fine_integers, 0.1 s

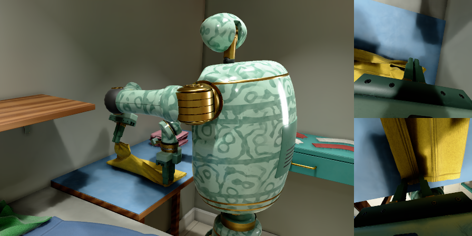R 279 44 19, 1 -1 -100, 0 -100 1, 30. L 532 58 132, 0 47 -88, 100 -1 0, 2. Base. Camera -346 1035 566, 50 -83 -25, -85 -52 4
27868,4363,1880,31359,51,85,2998,53162,5765,13173,-19580,-19405,-4891,240,0,0,0

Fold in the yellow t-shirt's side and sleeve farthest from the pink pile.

27860,4366,1854,31358,46,83,2998,53182,5970,13308,-19485,-19335,-5090,0,-4,1,1
